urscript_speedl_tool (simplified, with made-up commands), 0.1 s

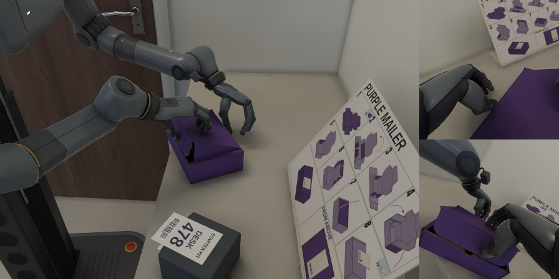R -64 506 741, 25 94 24, 89 -32 31, 50, tips 17 12 124, 26 77 125, 6 80 124, -16 82 121. L 64 565 818, 0 92 -40, -99 7 14, 21, tips 18 -27 124, 25 -65 125, 6 -65 125, -14 -66 121. Base. Camera 1394, -1 59 81, 100 2 0

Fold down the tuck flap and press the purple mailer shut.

right: speedl(in_tool([-0.003, 0.011, 0.013, 0.13, 0.00, 0.03]), a=5)
right: rq_move(163)
right: set_thumb([0.000, 0.000, 0.000])
right: set_index([0.000, 0.000, 0.000])
right: set_middle([0.000, 0.016, 0.004])
right: set_ring([0.000, 0.000, 0.000])
left: speedl(in_tool([0.000, 0.000, 0.000, 0.00, 0.00, 0.00]), a=5)
left: rq_move(193)
left: set_thumb([0.000, 0.000, 0.000])
left: set_index([0.000, 0.000, 0.000])
left: set_middle([0.000, 0.000, 0.000])
left: set_ring([0.000, 0.000, 0.000])
set_base([0.000, 0.000, 0.00])
